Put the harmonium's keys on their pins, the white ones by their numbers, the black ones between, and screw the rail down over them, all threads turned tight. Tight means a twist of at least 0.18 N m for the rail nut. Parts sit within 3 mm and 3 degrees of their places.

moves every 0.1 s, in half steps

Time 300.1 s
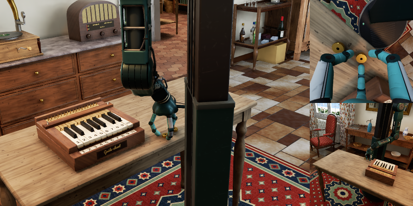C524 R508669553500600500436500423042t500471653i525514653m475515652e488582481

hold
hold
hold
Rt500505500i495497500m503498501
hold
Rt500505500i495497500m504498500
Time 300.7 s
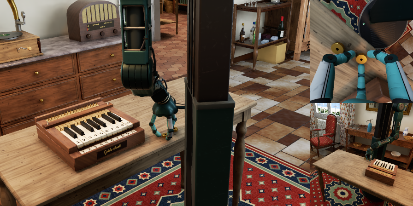C524 R508670553500600500436500423034t500475653i521512653m477513653e488582482

Rt500505500i495497500m505497500
Rt500505500i495497500m505497500
Rt500505500i495497500m505497500
Rt500505500i494497500m505497500
R500504500t500502499i497498498m503498498
Rt500505498i493496496m506496497
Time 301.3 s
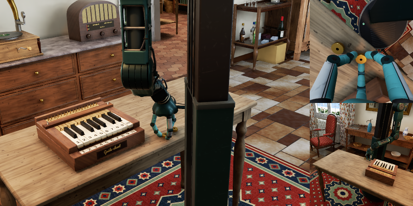C524 R508670553500600500436500423024t500480653i517510654m482511654e488582482

Rt500505497
R500500500
R500496500t500504498
R500486500
R500474500
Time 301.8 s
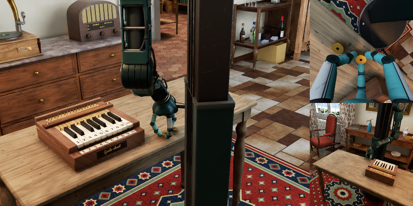C524 R508669553500600500436500423023t500480652i516509653m482510653e488582481

R500464500
R500460500
R499464502
R500472500
R500482500
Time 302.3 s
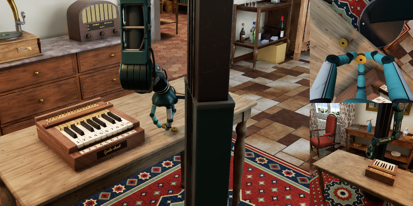C524 R508659553500600500436500423023t500480652i516509653m482510653e488582477

hold
hold
hold
R487492509498494499500
R472480517498486499500
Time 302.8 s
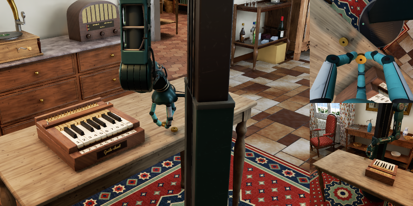C524 R507657554500600500437500422023t500480652i516509653m482510653e488582477

R455472529500476500500
R443468535499470502500
R431464542499466502500
R422464547499464502500
R417464548499462502500
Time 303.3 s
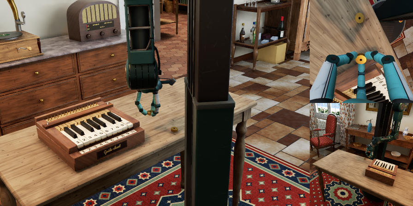C524 R491648564500600499460500408023t500480652i516509653m482510653e491582483

R415466548502462501500
R413470547502462501500
R412474544499462502500
R410476543499462502500
R409480541499462502500
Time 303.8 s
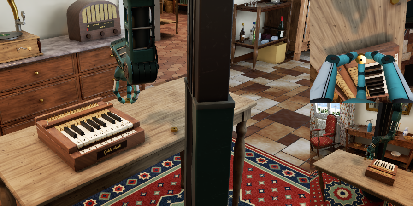C524 R471640575500600500491500400023t500480652i516509653m482510653e489583497

R412484540499462502500
R418488536501464503500
R435498529502470501500
R455512520502478501500
R475526510499488502500i495496497m505496497
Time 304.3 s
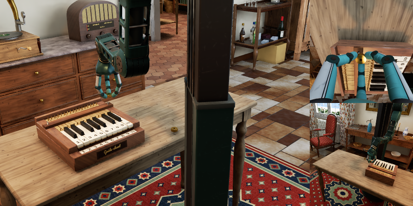C524 R449638585501600500524500403023t500480652i516509653m482510653e483582509

R492532503
R500522500m505496497
Ri495496498m505496498
Ri495496498m505496498
R500502500i495496498m505496498
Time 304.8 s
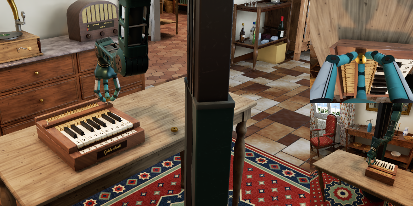C524 R448642585500600499525499403023t500480652i516509653m482510652e482581510

Ri495496497m505496497
R498504499502500501500i495496497m505496497
R498506499504500502500t500505498i495496498m505496498
R499508497i495496498m504496498
R501510498i495496498m505496498
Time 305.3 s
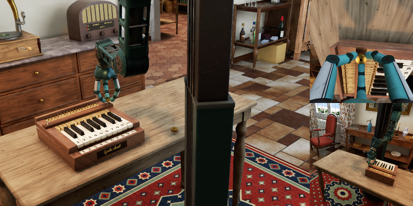C524 R448642585499600501525501403023t500480652i516509653m482510652e482582509

R500510500i495496497m505496498
R500510500i495496497m505496498
R500510500i495496498m505496498
R500510500i495496498m505496498
R500508500i495496498m505496498
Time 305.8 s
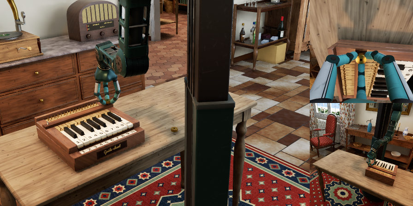C524 R448645585499600501525501403023t500480652i516509653m482510652e482581509

R500504500i495496497m505496497
Ri495496497m505495497
Ri495496497m505495497
R500502500500504500500t500506498i494495497m506495497
R500502500498524499500t500507497i493494496m507494496
R500502500498548499500i492494496m507494496
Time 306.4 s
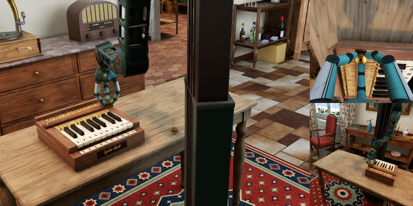C524 R448645585499600501519501402023t500480652i516509652m482510652e482581509

R498502499499574497500t500506497i494495497m506495497
R498502499501592498500i494495497m506495497
R497502501500604500500t500505498i495496498m505495498
R499502502500610500500t500506497i494495497m506495497
R499502502500614500500i493494497m507494497
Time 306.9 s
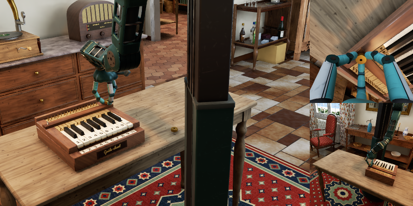C524 R448645585500600500449500414023t500480652i516509653m482510652e474578517

R498502504500614500500t500507497i493494496m507494496
R498502504500614500500i493494496m507494496
R499500502500614500500i492494496m507494496
R499500502499614502500i492494497m507494497
R501502503499612502500i492494497m507494497
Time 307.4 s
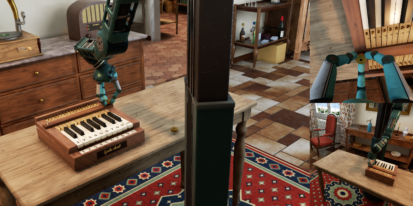C524 R448645585500600501400500500022t500481652i516509652m482510652e465569533

R501500503501614503500i493494497m507494497
R501502503501614503500i492494496m507494497
R501502503498612504500i492493496m507494497
R501500503498614504500i492493495m507494496
R501502503498614504500i492493496m507494496
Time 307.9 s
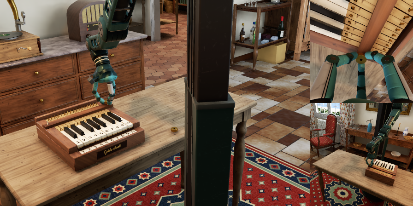C524 R448645585500600502447498585022t500481652i516509653m483510653e466562545

R501502503498614504500i492493496m507494496
R502502501498614504500i492493496m507494497
R502502501501616503500t500506498i492493496m506494497
R502502501501614503500t500507498i492493496m506494497
R500502500501614503500i492493495m506494496
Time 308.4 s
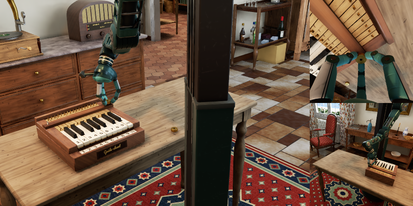C524 R448645585501600501554498584022t500480652i516509653m483510652e476569539

R500502500501616503500t500507497i492493495m506494496
R500502500501616503500i493493496m506494496
R500502500501614503500i493493496m506494497
R500502500501614503500i493493496m506494497
R498502499504614502500i493493496m506494497
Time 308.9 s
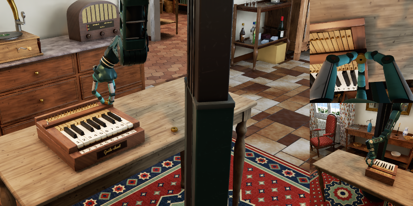C524 R448645585502600499600498497022t500480652i516509653m483510652e482578522

R498502499504614502500i493493496m506494496
R498502499504610502500i493493496m506494496
R498502499502602501500i493493496m506494497
R498502499504580502500i493493496m506494497
R497502501504542502500i493493496m506494497
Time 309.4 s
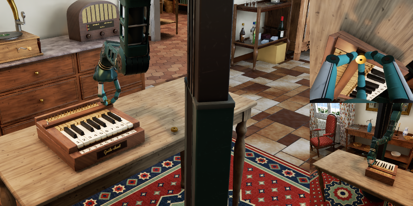C524 R448645585501600499559499419022t500480652i516509653m483510652e483581511

Ri493493496m506494497
R497502501502502501500i493493496m506494497
Ri493493496m506494497
Ri493493496m506494497
Rt500504498i496496498m503497498
R499502502500498500500t500501500i499500500m501500500
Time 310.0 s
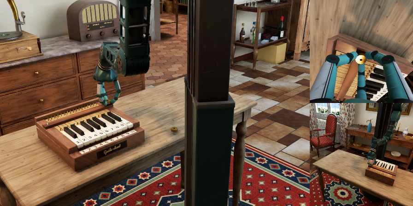C524 R448645585500600500554500416022t500480652i516509653m483510652e483581510

R497502501500488500500t500499500i501500500m499500500
R497502501500472500500t500498500i501501500m499501500
R499502502500450500500t500498500i501501500m498501500
R499500502500424500500t500497500i501501499m497502500
R500498500499402502500t500497500i502501499
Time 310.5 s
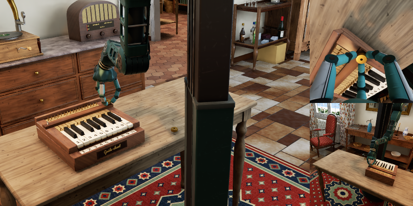C524 R448645585501600500580499440028t500477652i519511653m480511652e483581513

R500496500499390502500
R501496503501386503500i503502500
R501500503502386501500
R499502502500386500500m499500500
R499502502500386500500t500499500
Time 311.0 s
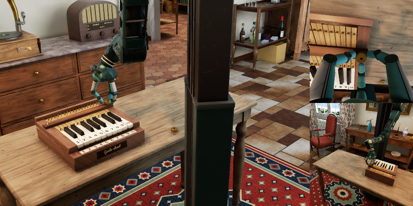C524 R448644585500600501593499536033t500475652i522513653m479512652e481575528

R499502502500386500500
R500502500500386500500
R500500500501386498500
R500502500501386498500
R498502499500400500500
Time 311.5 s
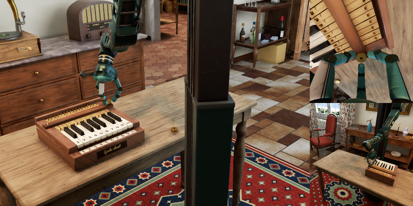C524 R448644585500600502515498599035t500474652i522513653m478513652e472565543

R498502499500442500500
R497502501
hold
R500502500500500500500
hold
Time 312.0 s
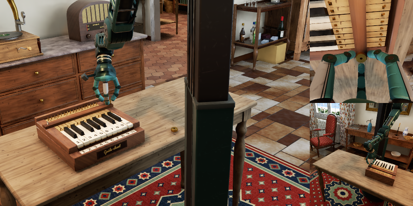C524 R448644585499600502490498599035t500474652i522513653m478513652e469563545

hold
hold
R499508502
R499510502
R499508502
hold
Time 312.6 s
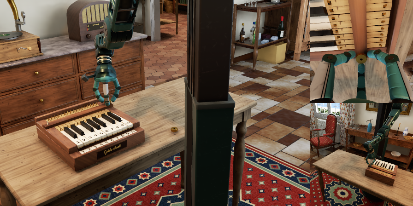C524 R448645585499600502489498599035t500474652i522513653m478513652e469563545

hold
hold
R500502500500502500500t500505500i495497500m504498500
R500504500500508500500
R499504502500526500500t500505500i495497500m504498500
R501504503500550500500t500503499i496498498m504498498
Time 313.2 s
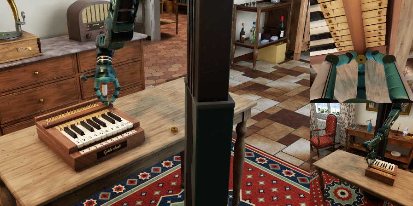C524 R447645585500600502503498600025t500479652i518510653m482511653e470563545

R501502503500578500500t500508497i490494495m510494495
R502502501499598502500t500512495i485492492m515491492
R500502500499608502500i487492493m513492493
R500502500499612502500i488493494m512493494
R498502499497612501500t500510495i489494494
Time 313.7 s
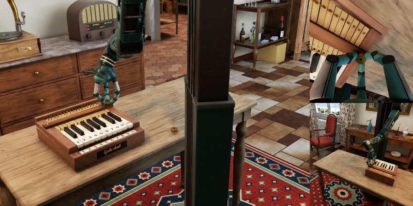C524 R448645585500600501581499558021t500480652i516509651m484509651e478572535

R498502499500612500500i490494495m511493495
R498502499500612500500t500509496m510494495
R498502499500612500500m510493495
R498502499500610500500t500510496m511493495
R498502499501610498500
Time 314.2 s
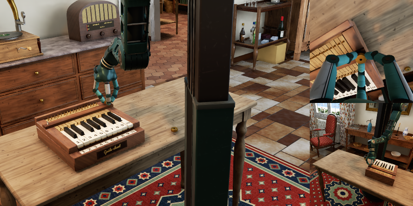C524 R448645585500600499592499462021t500480652i516509652m484510652e483579518

R497502501501604498500
R497502501503598499500
R496502503503572499500t500509496i491494495m509494495
R496502503503534499500t500508496i492494495m509494495
Ri492494496m508494496
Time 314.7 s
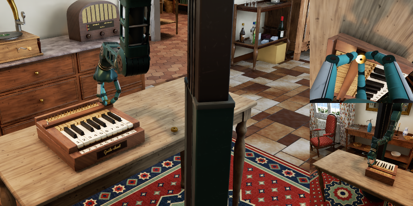C524 R448645585499600500553500416022t500480652i516510652m484509652e483581510

Ri492494496m508494496
R498502504i491494496m508494496
R498502504501494498500t500504498i496497498m504497498
R498502504500486500500t500499500i500500499m501500500
R499502502498460499500i501500500m499500500
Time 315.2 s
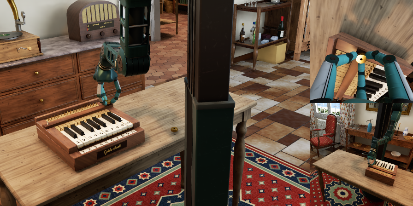C524 R448645585499600500557501418023t500480652i518510652m483510652e483581510

R499500502499430497500t500498500i501501500m498501500
R501500503501406498500t500498500i501500500m498501500
R501500503500392500500t500497500i502501500m497502500
R501498503500386500500t500498500
R502498501500382500500
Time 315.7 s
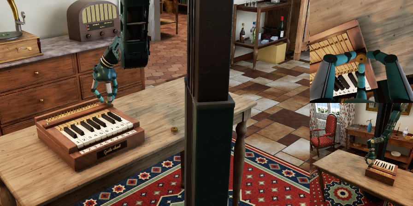C524 R448644585501600501600499496031t500476652i520512652m480512652e483579520

R500502500500382500500
R499502502500384500500t500499500i501501500m499501500
R499502502500384500500
R500502500500384500500
R500502500500384500500
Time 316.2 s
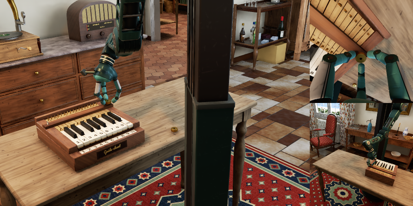C524 R448644585499600502552499586033t500475652i522512652m479512652e477570537

R498502499501384498500
R497502501501384498500
R498502499501384498500m499500500
R498502499501384498500
R498502499499384497500
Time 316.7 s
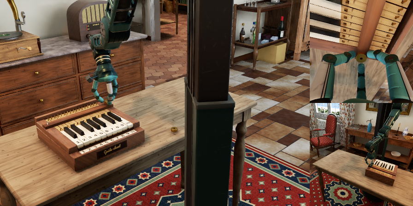C524 R448644585499600502460498592034t500475652i522512652m478513652e467563544

R499502502499384497500
R499502502501384498500
R500504500501384498500
R499504497501384498500
R501502498501386498500
